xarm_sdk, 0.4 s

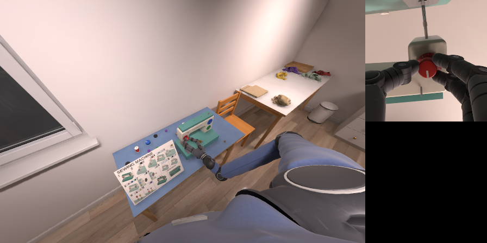R 687 -287 914, 96 27 -2, -26 95 17, 19, tips 0 -21 176, 15 19 176, -15 21 176. Base. Head -20 45. Camera 126 -38 1746, 67 -24 -71, -34 -94 -1
arm.set_servo_cartesian([687.1, -286.6, 914.0, 95.2, 80.0, 110.6])
arm.set_gripper_position(103)
arm.move_thumb(0.0, -21.5, 176.3)
arm.move_index(15.2, 18.5, 175.9)
arm.move_middle(-15.2, 20.6, 176.4)
base.move(0.0, 0.0, 0.0)
head.move(-20.0, 44.9)

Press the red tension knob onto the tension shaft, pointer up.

arm.set_servo_cartesian([692.9, -285.4, 915.5, 95.2, 80.0, 110.4])
arm.set_gripper_position(20)
arm.move_thumb(0.0, 6.5, 163.3)
arm.move_index(15.2, 0.9, 170.0)
arm.move_middle(-15.2, 0.4, 170.1)
base.move(0.3, 0.1, 0.1)
